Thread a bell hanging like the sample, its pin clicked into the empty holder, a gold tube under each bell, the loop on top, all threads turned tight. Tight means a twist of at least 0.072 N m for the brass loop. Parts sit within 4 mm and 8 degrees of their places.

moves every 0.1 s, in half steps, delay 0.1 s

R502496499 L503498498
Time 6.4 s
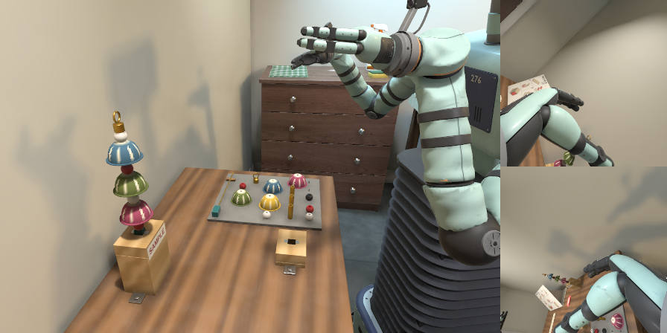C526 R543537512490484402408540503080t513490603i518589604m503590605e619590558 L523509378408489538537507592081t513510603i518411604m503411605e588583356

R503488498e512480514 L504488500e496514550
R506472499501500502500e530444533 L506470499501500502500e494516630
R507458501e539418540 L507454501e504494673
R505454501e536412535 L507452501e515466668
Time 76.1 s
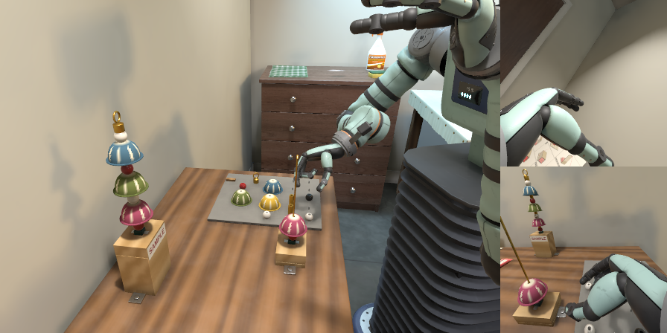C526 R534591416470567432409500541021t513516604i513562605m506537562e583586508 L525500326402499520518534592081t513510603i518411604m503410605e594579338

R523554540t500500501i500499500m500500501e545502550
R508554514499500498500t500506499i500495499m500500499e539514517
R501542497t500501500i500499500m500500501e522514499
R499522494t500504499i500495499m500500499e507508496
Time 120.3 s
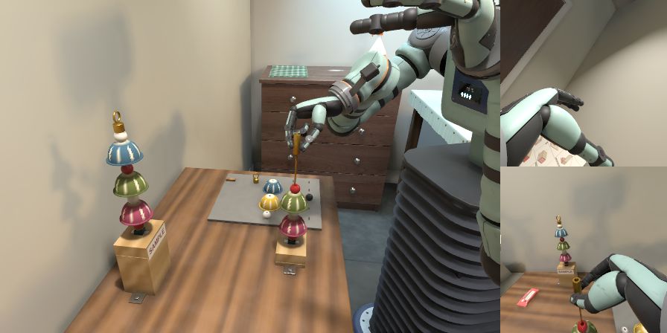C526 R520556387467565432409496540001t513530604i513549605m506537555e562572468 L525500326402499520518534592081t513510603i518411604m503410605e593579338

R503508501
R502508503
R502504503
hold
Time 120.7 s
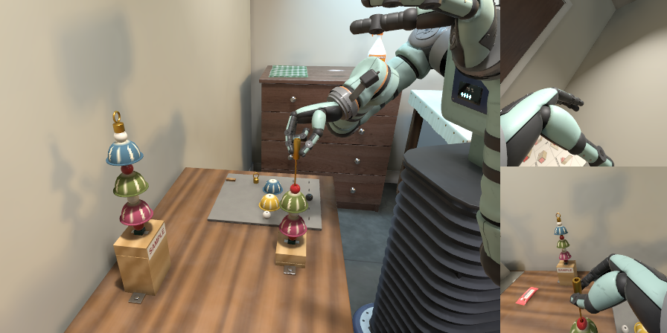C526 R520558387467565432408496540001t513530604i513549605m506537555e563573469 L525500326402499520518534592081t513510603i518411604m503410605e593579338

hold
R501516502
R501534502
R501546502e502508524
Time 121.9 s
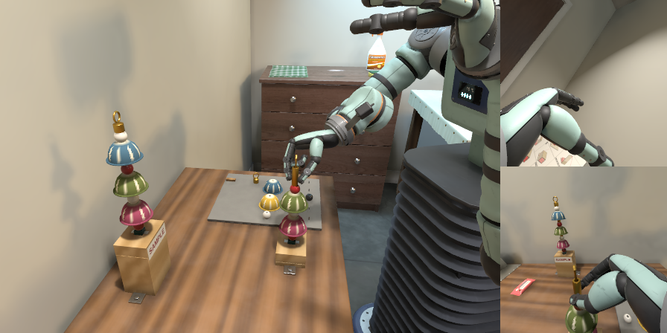C526 R520572387467565432408496540003t513528604i513551605m506537555e565576475 L525500326402499520518534592081t513510603i518411604m503410605e593579338

Rt500494500i500506500m500500501
R504496502m500500504
R506494506
R509484516m500500504
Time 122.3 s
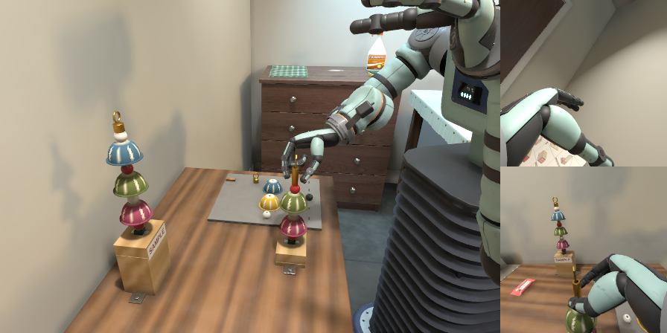C526 R521571387467565432408496540011t513523604i513556605m506537558e565576475 L525500326402499520518534592081t513510603i518411604m503410605e593579338

R512476530t500497500i499503500m500501503
R518478556500506500500t500492500i499508500m500500502
R522488579498514501500t500486500i499513500m500500502
R519510590497520499500t500485500i500514500e551546540
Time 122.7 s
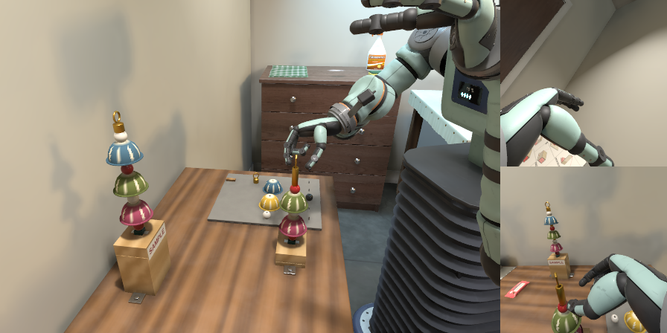C526 R524568399464565433410496544021t512516604i512563605m506537561e569581480 L524500326402499520518534592081t513510603i518411604m503410605e593579338

R511530597499524498500m500500502e556546546
R508538599502526499500e565544546
R509538596501526497500e570542546
R510540598499524498500
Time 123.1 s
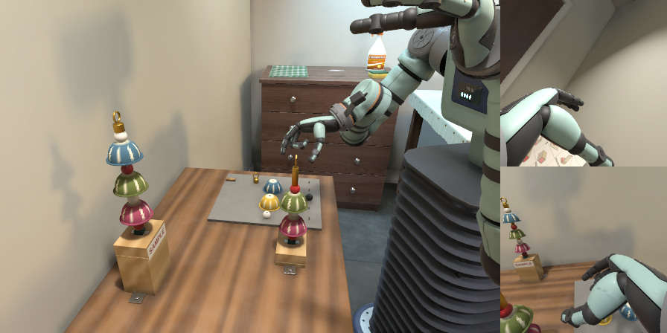C526 R525575420454565440420498559037t512506604i513573605m506537562e583590491 L525500326402499520518534592081t513510603i518411604m503410605e593579338

R510540598500524500500e567526554
R508538599500524500500e572522549
R509540596501522497500e564510556
R509542596501522497500e565506553
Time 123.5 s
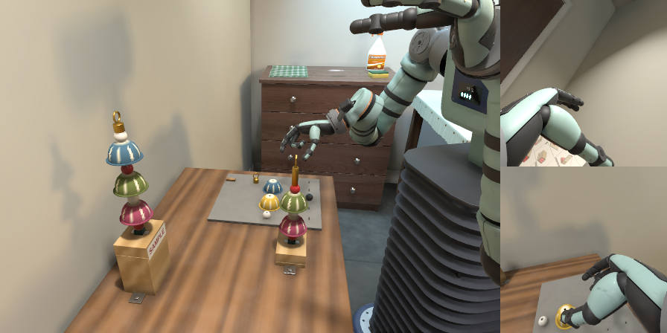C526 R526585442445565448430499572037t512505604i513573605m506537563e597594504 L525500326402499520518534592081t513510603i518411604m503410605e593579338

R506544591500522500500e568506542
R501554566500518500500e551500533
R494560538500514500500e536502514
R489554513500510500500e525508491
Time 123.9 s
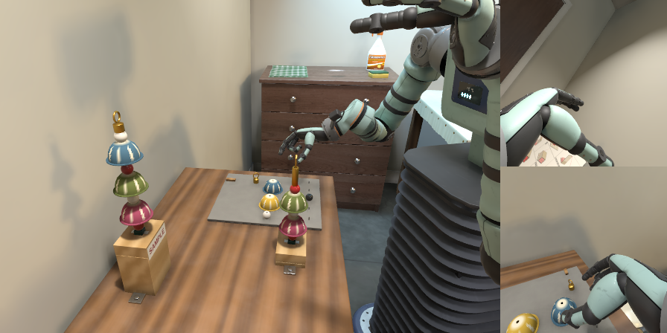C526 R525596457439565455441500580037t512505604i513573605m506537563e609595512 L525499326402499520518534592081t513510603i518411604m503410605e593579338

R490540499e512508484
R495520496e501504490
Re498502497
hold
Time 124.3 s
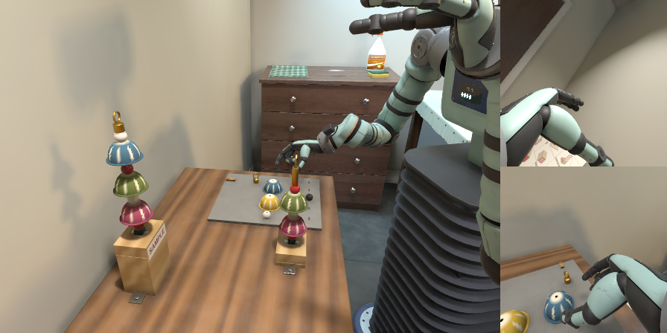C526 R523602456438565457442500582037t512505604i513573605m506537563e610596510 L524500326402500520518534592081t513510603i518411604m503410605e593579338

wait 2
R502498499
R498502497
R492510493
R481520488
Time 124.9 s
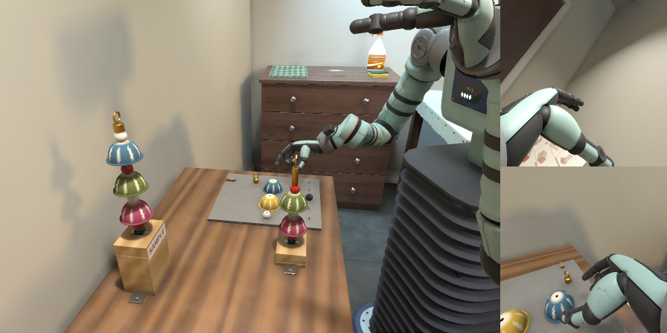C526 R522603456438565456442500582037t512505604i513573605m506537563e610596509 L525500326402499520518534592081t513510603i518411604m503410605e593579338

R474530483501500497500e474498487
R473532481e472498486
R478526485e480498489
R485520490e487502489
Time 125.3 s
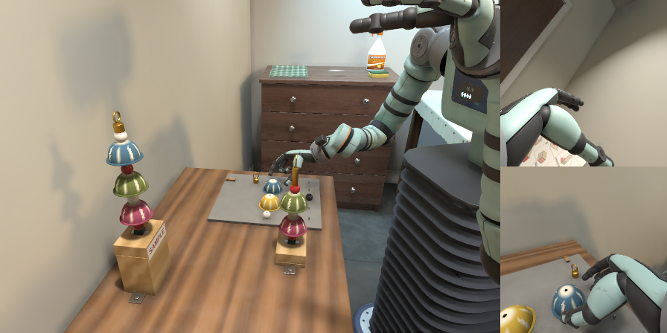C526 R517610452439566457442500582037t512505604i513573605m506537563e605596506 L524500326402500520518534592081t513510603i518411604m503410605e593579338

R492512493e496504489
R495508496t500506500i500494500e500504488
hold
R500500500t500506500i500494500
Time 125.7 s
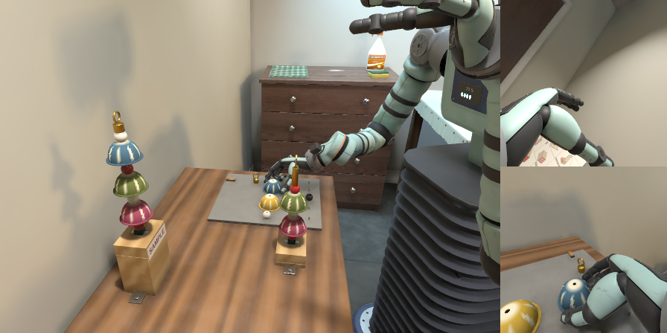C526 R515613450439566457442500582034t512507604i513571605m506537563e605597504 L525500326402499520518534592081t513510603i518411604m503410605e593579338

Rt500505500i500495500
Rt500501500i500499500
Rt500504500i500495500m500500499
Rt501508499i501492499m500500497
hold
Rt501509499i501491499m500500497
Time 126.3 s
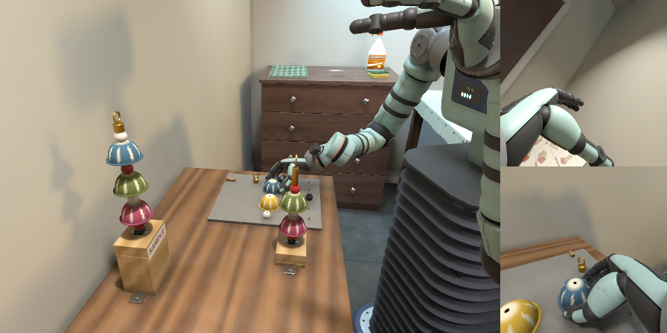C526 R514613450439566457442500582028t513511604i513567605m506537561e604597504 L524500326402499520518534592081t513510603i518411604m503410605e593579338

Rt500509499m500500497
hold
R502496499m500500497
hold
hold
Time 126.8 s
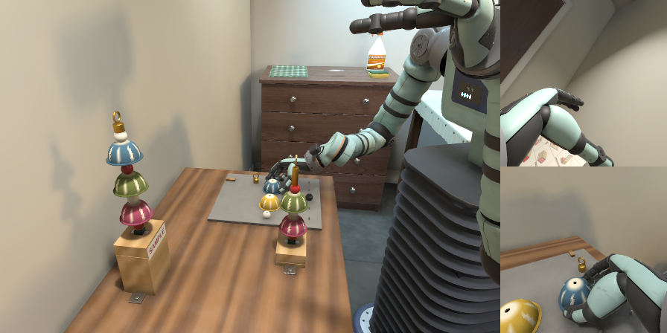C526 R514613450439566457442500582028t513511604i513566605m506537556e604597504 L524500326402499520518534592081t513510603i518411604m503410605e593579338

R500498500m500500498
hold
R502494499
R503478501m500501498
R502456496
R502432476500494500500e480500481
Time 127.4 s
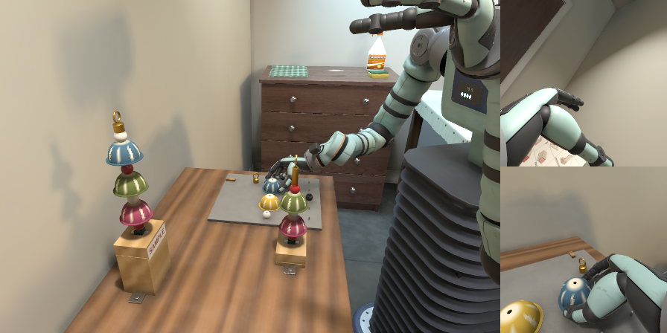C526 R514610450439566457442500582028t513511604i513566605m506537554e604597503 L524500326402499520518534592081t513510603i518411604m503410605e593579338

R504416454500486500500e468498472
R504412438501480502500e461498460
R505414428501478502500e456496451
R506416425498478501500e454492443
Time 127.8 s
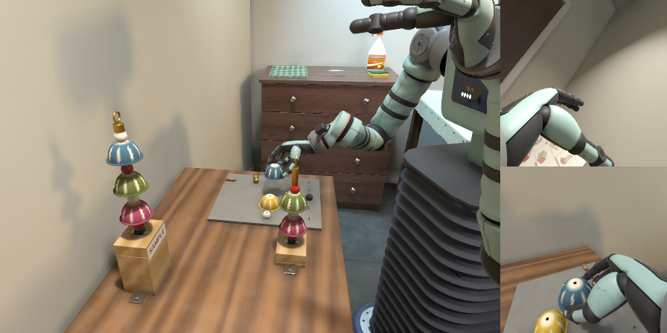C526 R515593439444566450433500575028t513511604i513566605m506538553e597597494 L524500326402499520518534592081t513510603i518411604m503410605e593579338

R508416424498478501500e450486441
R507416423500478500500e432474453
R505416424500476500500e418460466
R504416426500476500500e429458455
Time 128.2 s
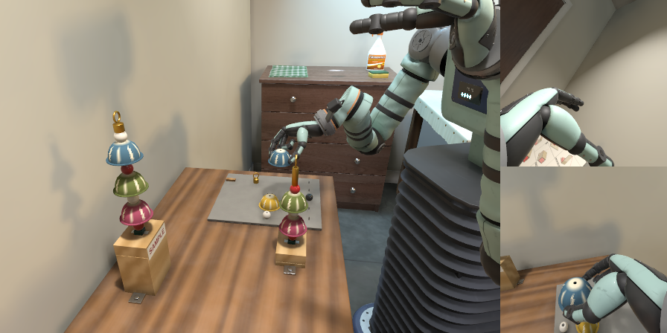C526 R517575421453566442422500563028t513511604i513566605m506538553e583591483 L525500326402499520518534592081t513510603i518411604m503410605e593579338

R506416425498476501500e435456447
R507420423498476501500e438450448
R506430421500478500500e450450445
R506454418500484500500e467458445
